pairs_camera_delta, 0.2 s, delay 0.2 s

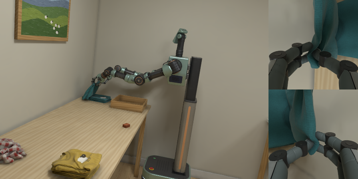R -359 -77 2588, -81 58 -4, -58 -81 1, 0, tips 0 -6 142, 12 10 145, -12 7 144. L -391 -56 2461, -66 47 58, 58 81 0, 0, tips 0 6 142, 12 -9 145, -12 -10 145. Base. Camera 646, 12 -97 -19

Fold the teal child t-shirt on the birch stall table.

R: position x=+26 y=+17 z=-3 rotation rx=-1.8 ry=+0.7 rz=-7.1 thumb thumb_x=+0 thumb_y=+17 thumb_z=-10 index index_x=+0 index_y=-17 index_z=-8 middle middle_x=+0 middle_y=-14 middle_z=-7 | L: position x=+27 y=+16 z=-3 rotation rx=-1.7 ry=+1.3 rz=-6.8 thumb thumb_x=+0 thumb_y=-18 thumb_z=-10 index index_x=+0 index_y=+17 index_z=-8 middle middle_x=+0 middle_y=+16 middle_z=-8 | base forward=+0 left=+0 turn_left=+0.0
